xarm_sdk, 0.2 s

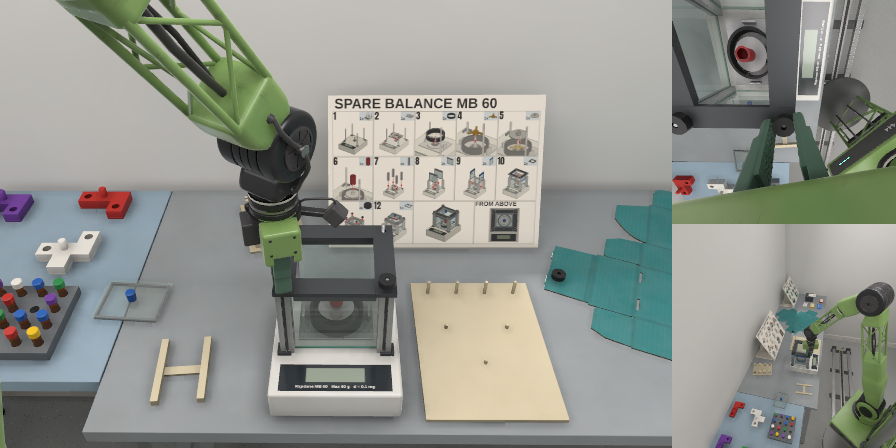R 565 32 204, 0 0 -100, -64 -77 0, 24. Base. Camera 130 -398 814, 61 47 -64, 60 -80 -1
arm.set_servo_cartesian([565.3, 32.1, 204.3, -179.7, 0.1, -39.4])
arm.set_gripper_position(198)
base.move(0.0, 0.0, 0.0)

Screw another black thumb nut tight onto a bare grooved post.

arm.set_servo_cartesian([565.1, 32.1, 204.4, -180.0, 0.1, -60.0])
arm.set_gripper_position(133)
base.move(-0.1, 0.1, 0.0)
